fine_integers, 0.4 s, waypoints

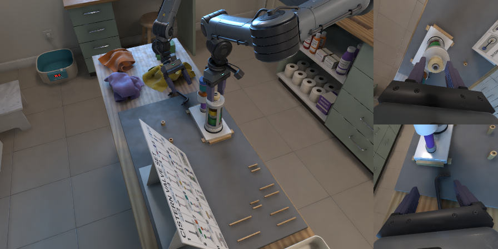R 420 -205 853, -22 67 -71, 95 32 0, 83. L 370 58 994, 0 0 -100, 93 37 0, 47. Base. Camera 741 789 1697, -22 -65 -73, -94 35 -2
42007,-20454,85303,-14188,-19839,-5935,8306,36973,5806,99417,17596,26007,41,4742,0,0,0

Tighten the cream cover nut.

42026,-20482,85309,-14190,-19840,-5935,8306,36977,5806,99421,17604,26001,43,2642,10,-7,2
